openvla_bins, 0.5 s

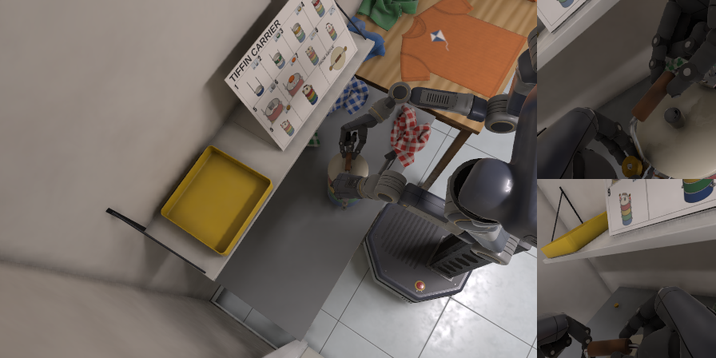R 253 -77 1261, -16 98 14, -96 -19 20, 6, tips 16 33 125, 16 61 126, 7 45 63, -10 43 56, -22 42 51. L 248 35 1268, 13 34 93, 89 37 -26, 16, tips 15 -30 124, 24 -62 126, 6 -62 125, -10 -42 56, -22 -42 51. Base. Camera 1484, -13 -34 -93

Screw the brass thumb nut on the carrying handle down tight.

128 128 128 128 128 128 0 128 128 128 128 128 128 128 128 128 128 128 128 128 128 128 129 128 128 128 128 129 69 128 135 129 128 122 128 128 123 128 128 128 129 128 128 128 128 128 128
